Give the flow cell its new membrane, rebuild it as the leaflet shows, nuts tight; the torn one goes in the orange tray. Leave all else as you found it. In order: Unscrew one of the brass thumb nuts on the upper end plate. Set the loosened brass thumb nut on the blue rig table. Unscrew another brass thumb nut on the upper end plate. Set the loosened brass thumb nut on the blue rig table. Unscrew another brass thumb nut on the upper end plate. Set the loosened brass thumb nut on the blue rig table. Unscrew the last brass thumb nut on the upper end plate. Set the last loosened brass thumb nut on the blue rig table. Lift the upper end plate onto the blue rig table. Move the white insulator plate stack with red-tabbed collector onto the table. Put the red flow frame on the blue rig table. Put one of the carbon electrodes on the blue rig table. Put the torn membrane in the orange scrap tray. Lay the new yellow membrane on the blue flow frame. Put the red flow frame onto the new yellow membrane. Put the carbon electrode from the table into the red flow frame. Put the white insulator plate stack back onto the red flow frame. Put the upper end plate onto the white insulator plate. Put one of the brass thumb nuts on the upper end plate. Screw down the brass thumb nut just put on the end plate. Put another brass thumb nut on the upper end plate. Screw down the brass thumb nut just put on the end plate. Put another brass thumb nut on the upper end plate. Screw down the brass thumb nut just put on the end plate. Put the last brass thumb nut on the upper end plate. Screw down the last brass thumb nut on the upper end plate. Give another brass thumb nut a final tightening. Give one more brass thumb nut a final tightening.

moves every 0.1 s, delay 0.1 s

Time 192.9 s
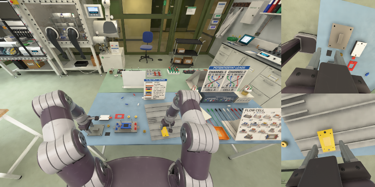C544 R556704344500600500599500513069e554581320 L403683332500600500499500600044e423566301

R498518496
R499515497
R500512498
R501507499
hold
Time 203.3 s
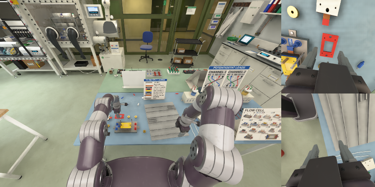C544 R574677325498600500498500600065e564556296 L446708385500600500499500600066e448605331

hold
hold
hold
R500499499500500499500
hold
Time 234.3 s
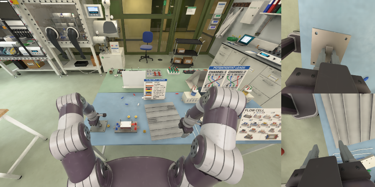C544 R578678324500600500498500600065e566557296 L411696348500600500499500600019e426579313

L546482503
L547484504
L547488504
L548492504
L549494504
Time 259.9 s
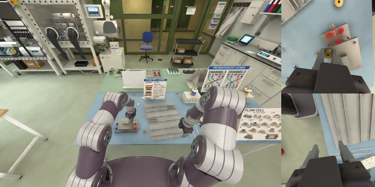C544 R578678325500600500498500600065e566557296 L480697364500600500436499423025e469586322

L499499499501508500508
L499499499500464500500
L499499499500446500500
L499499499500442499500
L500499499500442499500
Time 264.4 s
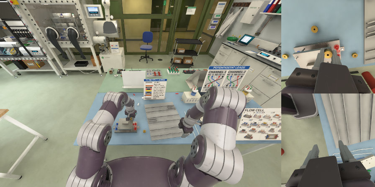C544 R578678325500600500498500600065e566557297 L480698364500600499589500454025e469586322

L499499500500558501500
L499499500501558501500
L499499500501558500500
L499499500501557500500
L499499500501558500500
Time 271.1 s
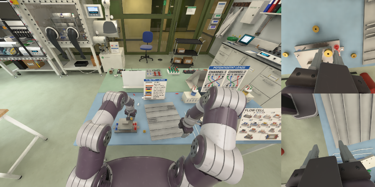C544 R578678324500600500498500600065e566557296 L480695364500600500595500468035e469584321

L473481495500494500503
L461489494499494500500
L454498493499493500500
L451501493500493500500
L451501492500493500500
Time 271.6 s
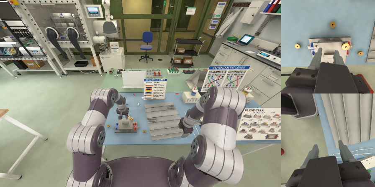C544 R578678325500600500498500600065e566557296 L462689362500600500598500480038e460577319

L453503492500492501500
L453506492500492501500
L455513492500493501503
L458521493500494501500
L462528494500494501500
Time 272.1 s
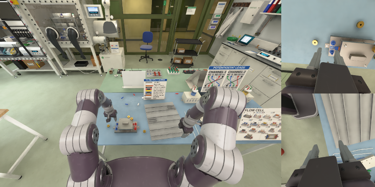C544 R578678325500600500498500600065e566557297 L437693359500600500600500493041e444578318

L467531495500495500500
L476528496500496500500
L485523497
L493513498
hold
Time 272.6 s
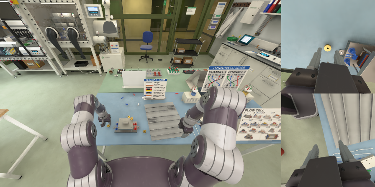C544 R578678324500600500498500600065e566557296 L424708356501600499600499500041e434590321

hold
hold
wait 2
L501500500
hold
hold
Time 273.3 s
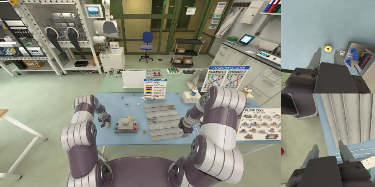C544 R578678324500600500498500600065e566557296 L424708357500600500600500500041e433591322

hold
L500509499
L500518499
L500519499
L500515499
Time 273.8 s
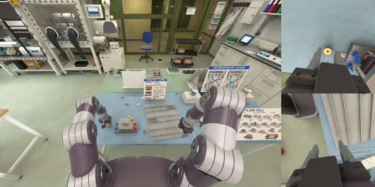C544 R578678325500600500498500600065e566557296 L424714357500600500600500500041e433595323

L500508498
hold
L500499499
hold
L500500499501499500479
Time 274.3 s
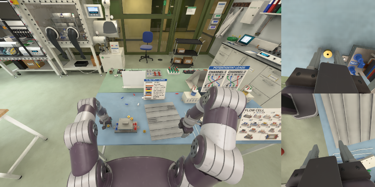C544 R578678324500600500498500600065e566557296 L424717357500600500600500500041e433598324

hold
L500499499500500500500
hold
hold
L500499499500500501495
hold
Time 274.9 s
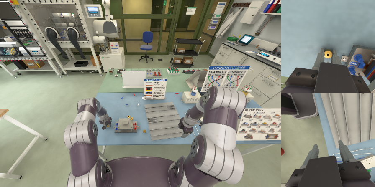C544 R578678324500600500498500600065e566557296 L424717357500600500600500501024e433598324

hold
L500493499
L500486499
L500482499500500499500
L501481498500498499500
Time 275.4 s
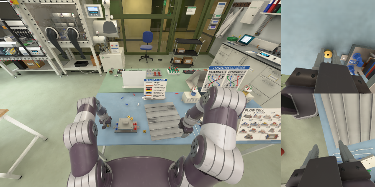C544 R578678324500600500498500600065e566557296 L424714357499600500600501501024e433596323

L504476497500490500500
L509473495500479500500
L514474493500466500500
L518479491499456499500
L520480491500451499500
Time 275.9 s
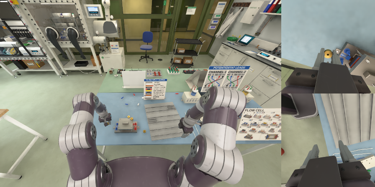C544 R578678324500600500498500600065e566557296 L427702355499600501595501532024e436584319

L519481491500450499500
L519483491500450499500
L519485491500451499500
L519487490500451499500
L519489490500451499500
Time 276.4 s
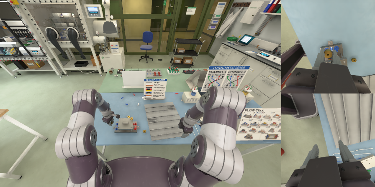C544 R578678325500600500498500600065e566557296 L438692350499600500529500596024e443574315

L520492491500451499500
L520494491500451499500
L519496490500450499500
L518500491500452499500
L515506493500460499500
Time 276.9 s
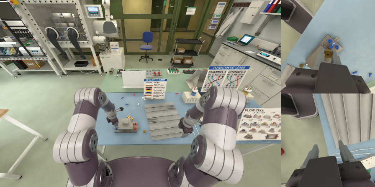C544 R578678325500600500498500600065e566557296 L448688346500600500439500579024e450570311

L511511494500470500500
L506511496500478500500
L502508498500484499500
L500503499500492500500
L499500499501497500500
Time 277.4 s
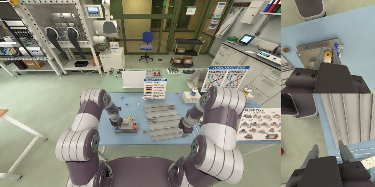C544 R578678325500600500498500600065e566557296 L454693343500600499407500536024e453573313

hold
hold
hold
L500501500
L500503500
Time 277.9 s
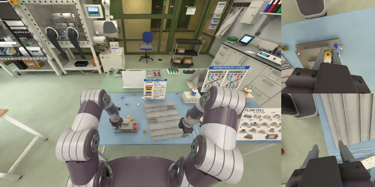C544 R578678325500600500498500600065e566557297 L454694343500600500406500533024e453573313

L499504499
L499504498
L500504499
L500504499
hold
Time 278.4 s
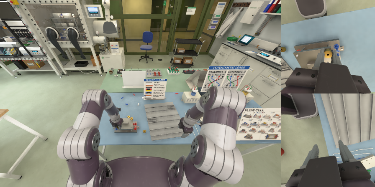C544 R578678325500600500498500600065e566557297 L454696343500600499406500533024e453575315

L500500500
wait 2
L500500500500525500504
L500501500500550500500
L500501500501558500500
L500501500501558500500
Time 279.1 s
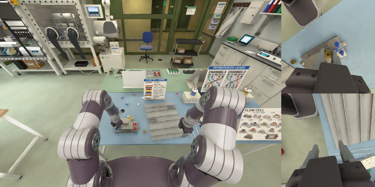C544 R578678325500600500498500600065e566557297 L454696343500600499432500573024e453575315

L499501500500558500500
L499501500500559501500
L499501500501559501500
L500501500500558500500
L500501500500558500500
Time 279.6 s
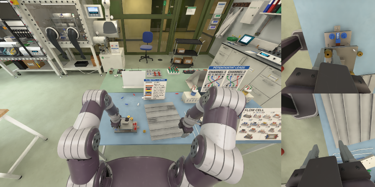C544 R578678325500600500498500600065e566557297 L453696343500600500535500594024e453575315

L500501500500558500500
L500501500500558500500
L500501501501559500500
L500501501500558500500
L500501501500558500500
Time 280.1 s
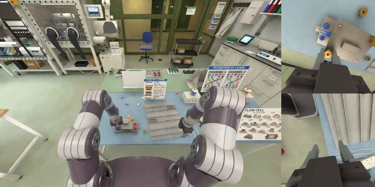C544 R578678325500600500498500600065e566557297 L454697343500600500600500509024e453575315

L500501501501558500500
L500501501501558500500
L500501501501557500500
L500501501501558500500
L500501500501558500500
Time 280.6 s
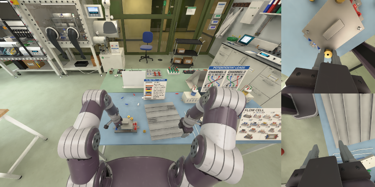C544 R578678325500600500498500600065e566557297 L453697343500600499553499415024e453575315

L500501500501558500500
L500501500501559501500
L500501500501558500500
L500501500501558500500
L500501500501550500510
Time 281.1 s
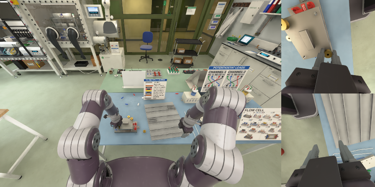C544 R578678325500600500498500600065e566557297 L453697343500600499448500415024e453575315

L500501500500509500509
L500501500500465500500
L500501500501446500500
L500501500501442500500
L500499499500441499500
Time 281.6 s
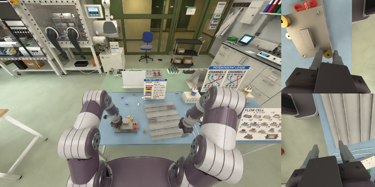C544 R578678325500600500498500600065e566557297 L454697343500600500474500404033e453576315

L500499498500442499500
L499499499500442500500
L499499499500443500500
L500499499500442500500
L500500499500442500500
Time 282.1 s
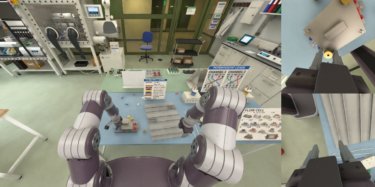C544 R578678325500600500498500600065e566557297 L453697343500600500575500434033e453575315

L500500499500442499500
L500499499500442499500
L499499499500442500500
L500499499500443500500
L500499499501443500500
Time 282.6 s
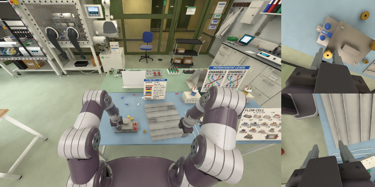C544 R578678325500600500498500600065e566557297 L453697343500600500592501538033e453576315

L500499499501443500500
L500500499500442499500
L499500499500442499500
L499499499500442500500
L500499499501443500500
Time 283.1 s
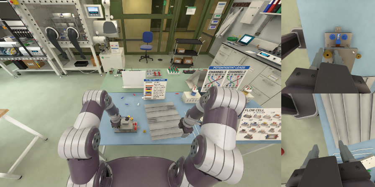C544 R578678325500600500498500600065e566557296 L453697343500600499506501600033e453576315

L500499499501443500500
L500499499500443499500
L500499499500442499500
L499500499500445500500
L499500499500467500500
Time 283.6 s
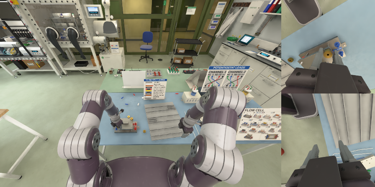C544 R578678325500600500498500600065e566557297 L454697343500600499414501551033e453576315

L500499500501489500500
hold
L500499499500501500500
hold
hold
